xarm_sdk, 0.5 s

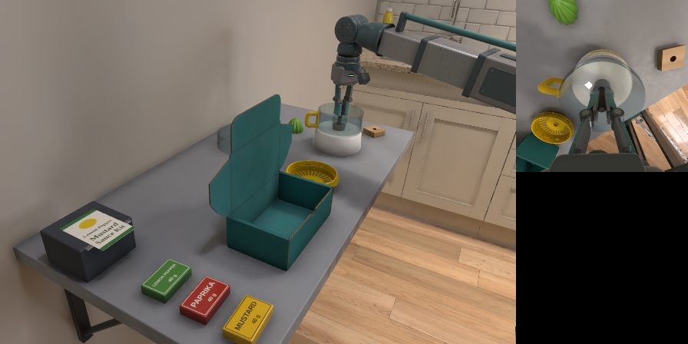R 681 -157 1000, 0 0 -100, -63 -78 0, 11. Base. Camera 333 935 1408, 43 -76 -49, -86 -51 2
arm.set_servo_cartesian([680.7, -156.9, 1000.2, -179.9, -0.1, -39.0])
arm.set_gripper_position(94)
base.move(0.0, 0.0, 0.0)

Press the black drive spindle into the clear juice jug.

arm.set_servo_cartesian([680.2, -157.6, 1002.2, -179.9, 0.0, -39.1])
arm.set_gripper_position(281)
base.move(-0.2, 0.0, 0.0)
